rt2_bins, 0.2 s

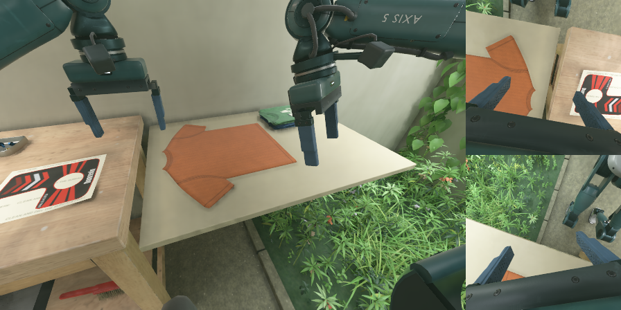R 346 -262 209, -30 -21 -93, -58 82 0, 110. L 484 94 224, 0 0 -100, 0 100 0, 110. Base. Head -15 36. Camera 114 -23 390, 78 -21 -59, -26 -97 0

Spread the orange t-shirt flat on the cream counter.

0 128 128 128 128 128 128 0 128 128 128 128 128 128 0 132 122 129 128 128
